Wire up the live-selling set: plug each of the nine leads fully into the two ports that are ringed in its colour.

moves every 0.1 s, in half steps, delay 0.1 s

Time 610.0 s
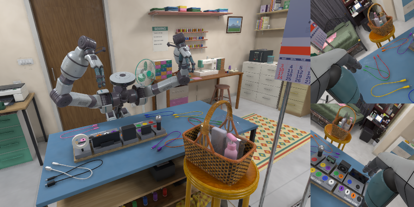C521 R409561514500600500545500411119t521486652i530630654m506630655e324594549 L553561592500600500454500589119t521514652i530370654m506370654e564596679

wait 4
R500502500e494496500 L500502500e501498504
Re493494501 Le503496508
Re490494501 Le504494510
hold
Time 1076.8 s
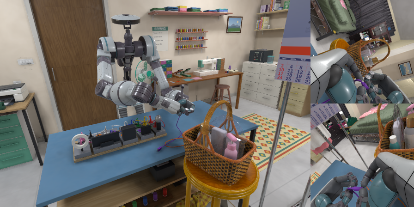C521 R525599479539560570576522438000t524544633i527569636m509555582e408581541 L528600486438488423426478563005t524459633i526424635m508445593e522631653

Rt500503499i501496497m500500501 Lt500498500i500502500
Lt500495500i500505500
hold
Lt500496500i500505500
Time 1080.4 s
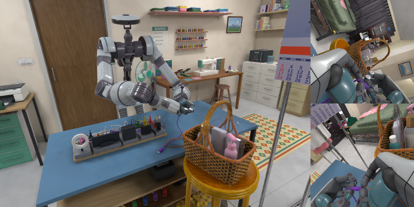C521 R524599479539560570576522438000t524544633i528569635m509556579e408582541 L528600486438488422425478563000t524449633i527429636m508444579e551615656

Le530476496
hold
L499498499
hold
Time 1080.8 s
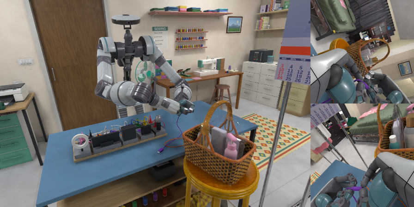C521 R524600479539560570576522438000t524544633i528569635m509556579e408582541 L528600486438488423426478563000t524449633i527429636m508444579e557611656

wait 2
Rt501503499i501497499
Rt500499500i500500501
Ri500501500
Rt500499500
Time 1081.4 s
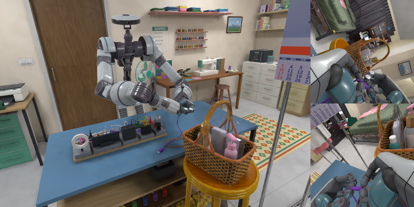C521 R524599479539560570576522438000t524544634i528569636m509556579e408582540 L528600486438488423426478563000t524449634i527429636m508444579e557611656

Rt500499500i500502500
Rt500498500i499502500
Rt500494500i499506500m500500501
Rt501491500i499508500m500499506
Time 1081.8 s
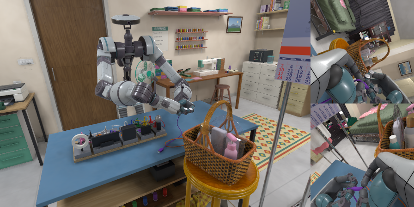C521 R525599479539560570576522439001t524542633i527571635m509556579e408582541 L528600485438488423426478563000t524449634i527429636m508444579e557611656

Rt500494500i499507500m500498509
Rt500499500m500498509
Rt500502500m500500507
Rm500500505
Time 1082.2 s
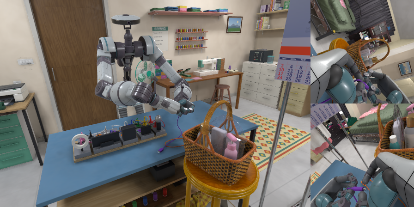C521 R525600479539560570576522438010t524536633i526579635m509554588e408582541 L528600485438488423426478563000t524449634i527429636m508444579e557611656

hold
hold
R494494492 L497490497
R486486477 L492472491
R462478470499500501500 L482444482e499488476
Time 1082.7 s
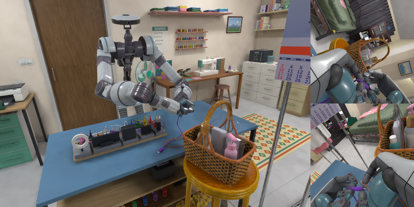C521 R524599479539560570576522439009t524537633i526579635m509554592e408582540 L528599485438488423426478563000t524449634i527429636m508444579e557611655

R436478473494502503500 L473422473
R417486490484506510500e412512494 L468406467
R415494514470512518500 L466402466
R419498535460516525500 L466398466
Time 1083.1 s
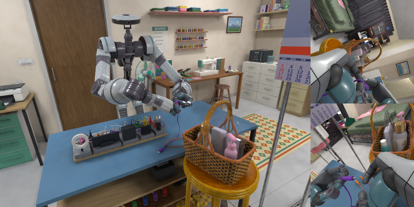C521 R513596474538565566574522436009t524537633i526579635m509554592e399580538 L524585480438488423426478563000t524449634i527429636m508444579e558607649

R419502549453518532500 L466388466
R415506554452520537500 L465378465e510442434
R414508555452520539500 L468374467e516432434
R415510551453520541500 L475372472e519428439
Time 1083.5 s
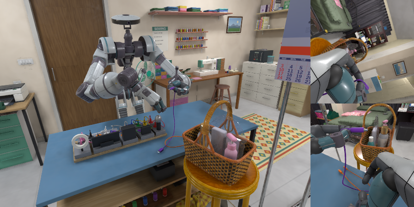C521 R496597480529588537560513421009t524537633i526579635m509554592e373584541 L516563473438488423426478564000t524449634i527429636m508444579e559597636

R426510545460518540500 L484370482e520426446
R441506537467514535500 L490368490e523422455
R458504525477510525500 L497380497e523428466
R473504515486506517500 L500404500e518440473
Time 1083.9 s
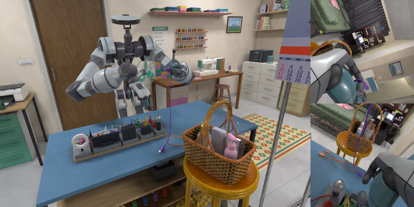C521 R479599488508600506547502412009t524537633i526579635m509554592e358582542 L512537469438488423426478563000t524449634i527429636m508444579e563582625

R487502507 L501434499e513458482
L501458499e506472489
R501500499501500501500 L501480499
hold
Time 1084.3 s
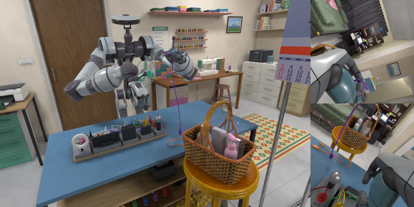C521 R475599490501600500544499410009t524537633i526579635m509554592e356581542 L512522469438488423426478563000t524449634i527429636m508444579e566573621

hold
hold
hold
hold
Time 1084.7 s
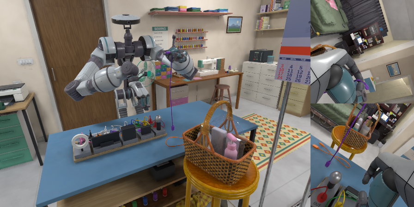C521 R475600490500600500544500410009t524537633i526579635m509554592e357581542 L513521469438488423426478563000t524449634i527429636m508444579e566573621

hold
hold
hold
hold
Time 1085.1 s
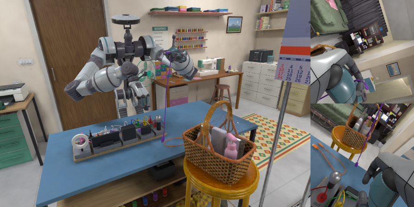C521 R475600490500600500544500410009t524537633i526579635m509554592e357581542 L512521469438488423426478563000t524449634i527429636m508444579e566573621

hold
hold
hold
hold
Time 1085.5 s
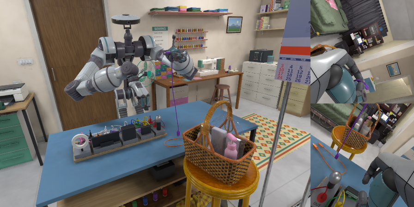C521 R475600490500600500544500410009t524537633i526579635m509554592e357581542 L512521469438488423426478563000t524449634i527429636m508444579e566573621

hold
hold
hold
hold
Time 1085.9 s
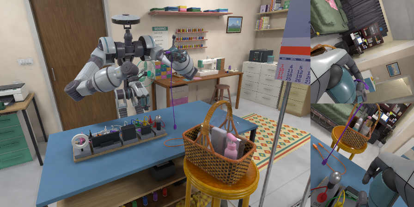C521 R475600490500600500544500410009t524537633i526579635m509554592e357581542 L512521469438488423426478563000t524449634i527429636m508444579e566573621

hold
hold
hold
hold
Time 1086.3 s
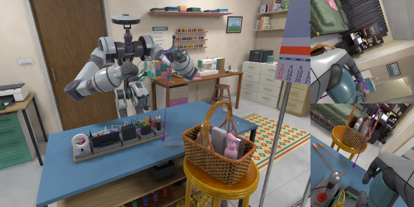C521 R475600490500600500544500410009t524537633i526579635m509554592e357581542 L512521469438488423426478563000t524449634i527429636m508444579e566573621

hold
hold
hold
hold
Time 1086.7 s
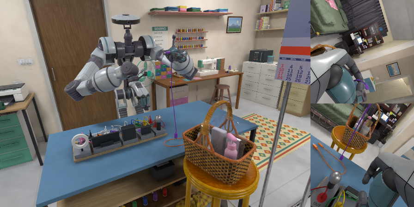C521 R475600490500600500544500410009t524537633i526579635m509554592e357581542 L512521469438488423426478563000t524449634i527429636m508444579e566573621

hold
hold
hold
hold
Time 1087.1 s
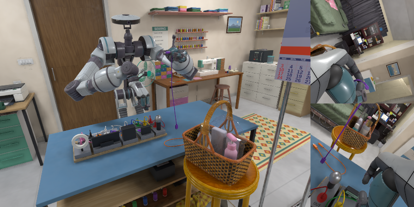C521 R475600490500600500544500410009t524537633i526579635m509554592e357581542 L512521469438488423426478563000t524449634i527429636m508444579e566573621

hold
hold
hold
hold
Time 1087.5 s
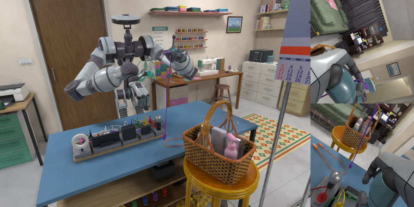C521 R475600490500600500544500410009t524537633i526579635m509554592e357581542 L512521469438488423426478563000t524449634i527429636m508444579e566573621

hold
hold
hold
hold
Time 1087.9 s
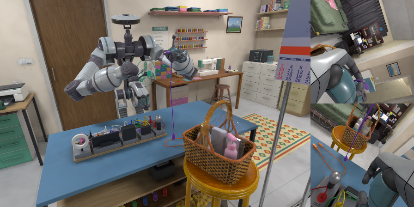C521 R475600490500600500544500410009t524537633i526579635m509554592e357581542 L512521469438488423426478563000t524449634i527429636m508444579e566573621

hold
hold
hold
hold
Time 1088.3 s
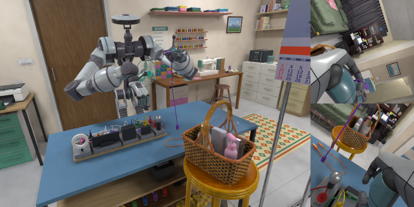C521 R475600490500600500544500410009t524537633i526579635m509554592e357581542 L512521469438488423426478563000t524449634i527429636m508444579e566573621

hold
hold
hold
hold
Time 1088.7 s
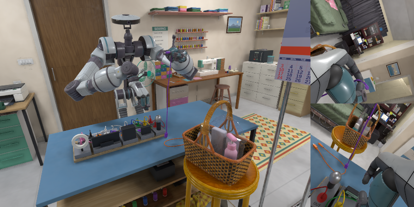C521 R475600490500600500544500410009t524537633i526579635m509554592e357581542 L512521469438488423426478563000t524449634i527429636m508444579e566573621

hold
hold
hold
hold
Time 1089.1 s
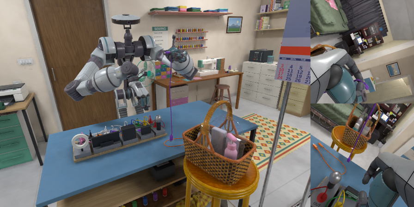C521 R475600490500600500544500410009t524537633i526579635m509554592e357581542 L512521469438488423426478563000t524449634i527429636m508444579e566573621

hold
hold
hold
hold
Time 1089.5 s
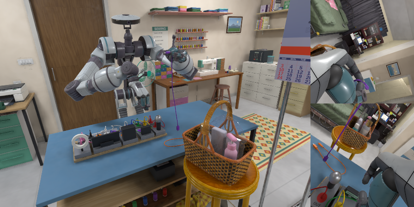C521 R475600490500600500544500410009t524537633i526579635m509554592e357581542 L512521469438488423426478563000t524449634i527429636m508444579e566573621

hold
hold
hold
hold
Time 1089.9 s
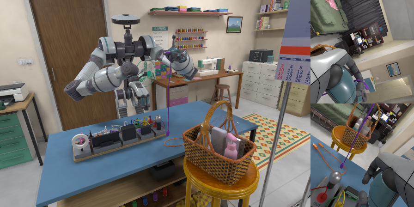C521 R475600490500600500544500410009t524537633i526579635m509554592e357581542 L512521469438488423426478563000t524449634i527429636m508444579e566573621

hold
hold
hold
hold
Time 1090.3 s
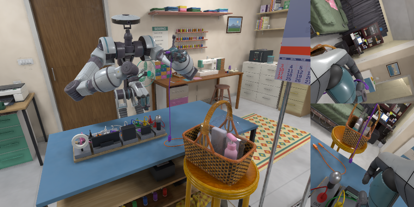C521 R475600490500600500544500410009t524537633i526579635m509554592e357581542 L512521469438488423426478563000t524449634i527429636m508444579e566573621

hold
hold
hold
hold
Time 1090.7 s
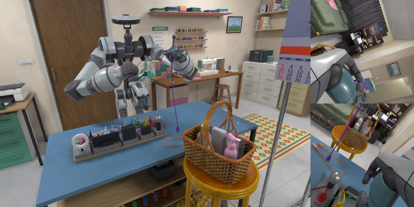C521 R475600490500600500544500410009t524537633i526579635m509554592e357581542 L512521469438488423426478563000t524449634i527429636m508444579e566573621

hold
hold
hold
hold
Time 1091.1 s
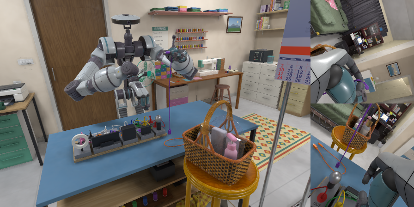C521 R475600490500600500544500410009t524537633i526579635m509554592e357581542 L512521469438488423426478563000t524449634i527429636m508444579e566573621

hold
hold
hold
hold
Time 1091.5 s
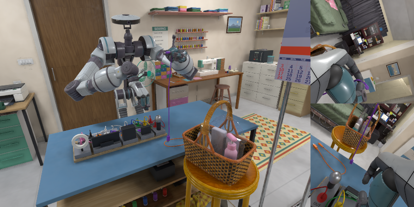C521 R475600490500600500544500410009t524537633i526579635m509554592e357581542 L512521469438488423426478563000t524449634i527429636m508444579e566573621

hold
hold
hold
hold
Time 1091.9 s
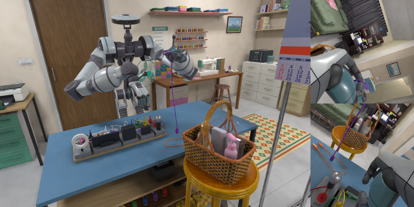C521 R475600490500600500544500410009t524537633i526579635m509554592e357581542 L512521469438488423426478563000t524449634i527429636m508444579e566573621

hold
hold
hold
hold
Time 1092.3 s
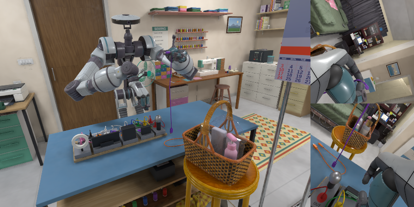C521 R475600490500600500544500410009t524537633i526579635m509554592e357581542 L512521469438488423426478563000t524449634i527429636m508444579e566573621

hold
hold
hold
hold
